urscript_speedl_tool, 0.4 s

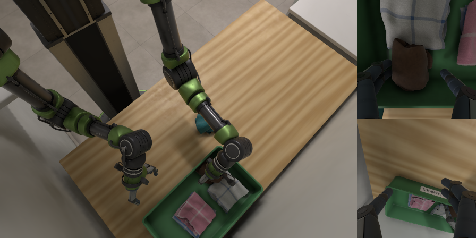R -117 835 30, 16 96 -22, 42 14 90, 100, tips 0 -58 146, 12 58 146, -12 58 146. L 138 918 90, -2 100 -3, -76 -4 -65, 100, tips 0 59 145, 12 -58 146, -12 -58 146. Base. Camera 1750, 1 94 33, 100 -1 0

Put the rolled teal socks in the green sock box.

speedl(in_tool([0.000, 0.000, 0.000, 0.00, 0.00, 0.00]), a=5) # right
rq_move(53) # right
set_thumb([0.000, 0.000, 0.000]) # right
set_index([0.000, 0.000, 0.000]) # right
set_middle([0.000, 0.000, 0.000]) # right
speedl(in_tool([0.001, -0.001, -0.055, 0.00, 0.00, 0.00]), a=5) # left
rq_move(53) # left
set_thumb([0.000, 0.000, 0.000]) # left
set_index([0.000, 0.000, 0.000]) # left
set_middle([0.000, 0.000, 0.000]) # left
set_base([0.000, 0.000, 0.000])
